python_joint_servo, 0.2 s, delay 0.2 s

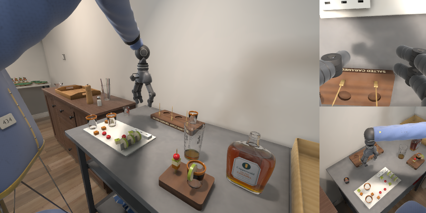R joints 130 11 -112 100 -69 35 61, 707 85 160, 1 1 -100, -44 90 0, 69, tips 0 -46 176, 15 45 178, -15 45 178. Torso joints 448. Base. Camera 529 -701 401, 31 90 -32, 95 -32 1
arm.servo_j([2.267, 0.191, -1.960, 1.739, -1.206, 0.617, 1.072])
arm.gripper.move(0.069)
arm.move_thumb(0.000, -0.046, 0.176)
arm.move_index(0.015, 0.045, 0.178)
arm.move_middle(-0.015, 0.045, 0.178)
torso.move(0.448)
base.move(0.000, 0.000, 0.000)

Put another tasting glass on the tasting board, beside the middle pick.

arm.servo_j([2.252, 0.192, -1.854, 1.930, -1.183, 0.571, 1.296])
arm.move_thumb(0.000, -0.047, 0.176)
